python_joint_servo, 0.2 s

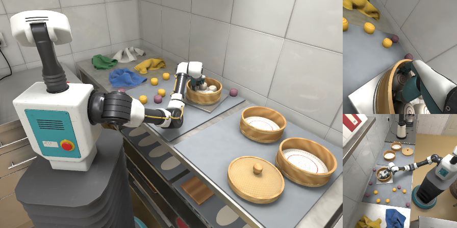R joints 44 31 78 25 -79 3, 611 -474 70, 9 -1 -100, 98 -18 9, 45, tips 15 16 125, 24 77 126, 6 76 125, -10 42 59, -22 41 54. Torso joints 378. Base. Camera -636 -420 759, 81 6 -58, 8 -100 1
arm.servo_j([0.761, 0.544, 1.354, 0.429, -1.387, 0.047])
arm.gripper.move(0.045)
arm.move_thumb(0.015, 0.016, 0.125)
arm.move_index(0.024, 0.077, 0.126)
arm.move_middle(0.006, 0.076, 0.125)
arm.move_ring(-0.010, 0.042, 0.059)
arm.move_little(-0.022, 0.041, 0.054)
torso.move(0.378)
base.move(0.000, 0.000, 0.000)

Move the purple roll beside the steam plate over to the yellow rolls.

arm.servo_j([0.764, 0.546, 1.359, 0.429, -1.393, 0.049])
arm.gripper.move(0.054)
arm.move_thumb(0.015, 0.012, 0.125)
arm.move_index(0.024, 0.082, 0.126)
arm.move_middle(0.006, 0.082, 0.125)
arm.move_ring(-0.010, 0.042, 0.060)
arm.move_little(-0.021, 0.038, 0.057)
